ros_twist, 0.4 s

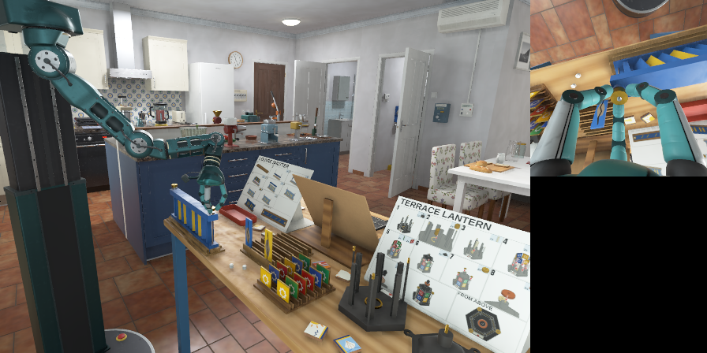R 407 333 180, 0 0 -100, -47 88 0, 23, tips 0 -19 152, 18 11 152, -17 10 152. Base. Camera 1208 -458 589, -56 79 -25, 81 58 2

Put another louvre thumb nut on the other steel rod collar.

twist: {linear: {x: -0.001, y: 0.000, z: 0.000}, angular: {x: 0.01, y: 0.01, z: 1.72}}
gripper: {position: 0.028}
thumb: {thumb_x: 0.000, thumb_y: -0.005, thumb_z: 0.001}
index: {index_x: 0.006, index_y: 0.005, index_z: 0.001}
middle: {middle_x: -0.006, middle_y: 0.005, middle_z: 0.001}
cmd_vel: {linear: {x: 0.000, y: 0.000}, angular: {z: 0.000}}
